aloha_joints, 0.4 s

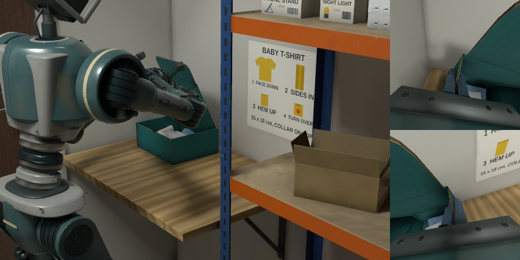R joints 65 -1 -74 74 0 -90 84, 626 21 212, 84 -25 -48, -30 -95 -3, 3. L joints 33 2 4 91 13 -64 -11, 674 230 209, 86 -15 -48, -14 -99 4, 3. Torso joints 436. Base. Camera -862 -1271 754, 71 62 -31, 66 -76 -1
[0.571, 0.028, 0.072, 1.583, 0.229, -1.115, -0.186, 0.03, 1.127, -0.024, -1.297, 1.290, -0.006, -1.574, 1.468, 0.03, 0.436, 0.000, 0.000, 0.000]

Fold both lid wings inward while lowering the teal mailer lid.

[0.505, 0.023, 0.083, 1.622, 0.249, -1.027, -0.201, 0.05, 1.102, -0.020, -1.342, 1.311, -0.081, -1.579, 1.521, 0.05, 0.436, 0.000, 0.000, 0.000]
